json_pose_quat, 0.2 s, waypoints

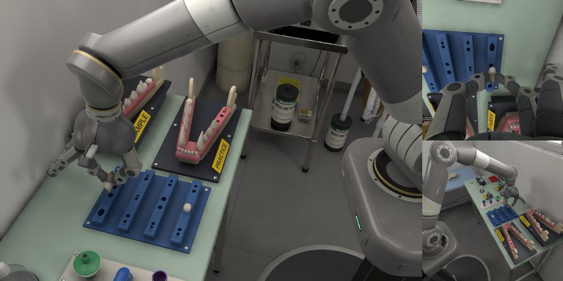R 655 -24 77, 7 -2 -100, 96 -25 7, 7, tips 0 -17 175, 30 111 168, 0 14 178, -30 108 169. Base. Camera 480 554 746, -4 -72 -70, -100 1 5
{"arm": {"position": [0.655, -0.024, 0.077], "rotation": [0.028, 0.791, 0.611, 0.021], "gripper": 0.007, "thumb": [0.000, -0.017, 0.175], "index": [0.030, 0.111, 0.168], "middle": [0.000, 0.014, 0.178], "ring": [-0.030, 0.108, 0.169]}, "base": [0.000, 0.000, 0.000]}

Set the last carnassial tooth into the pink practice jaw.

{"arm": {"position": [0.653, -0.027, 0.120], "rotation": [0.037, 0.801, 0.596, 0.036], "gripper": 0.000, "thumb": [0.000, -0.008, 0.172], "index": [0.030, 0.105, 0.171], "middle": [0.000, 0.001, 0.172], "ring": [-0.030, 0.100, 0.174]}}
